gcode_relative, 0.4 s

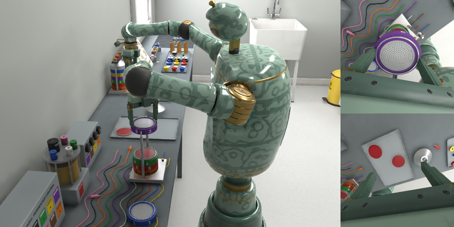R 548 -456 306, 2 1 -100, -13 -99 -1, 105. L 402 15 261, -1 3 -100, -81 -59 -1, 97. Base. Camera 153 1244 920, 10 -89 -45, -99 -11 -1

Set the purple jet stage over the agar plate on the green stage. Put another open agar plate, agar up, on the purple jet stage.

T2 G91 G1 X-1.4 Y-0.2 Z-76.0 A0.0 B0.0 C0.0 S88.2
